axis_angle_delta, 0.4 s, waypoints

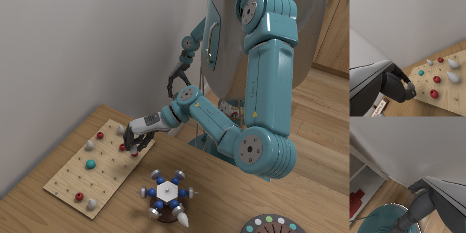R 195 -227 562, -16 77 -61, 78 -28 -56, 96, tips 15 -12 123, 21 106 124, 4 106 125. L 392 289 847, 36 13 -92, -91 -16 -38, 8, tips 15 -31 124, 16 -63 125, 6 -44 63. Base. Camera 333 858 1598, -7 -67 -74, -99 10 0

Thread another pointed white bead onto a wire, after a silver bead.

right position: 0.0 0.0 0.0
left position: -4.6 1.8 0.3; rotation: 0.90 -0.18 -0.39 17.4; gripper: 0.0; thumb: 0.1 -1.2 -0.3; index: 0.2 0.9 -0.2; middle: 0.0 0.0 0.0
base: 0.0 0.0 0.0
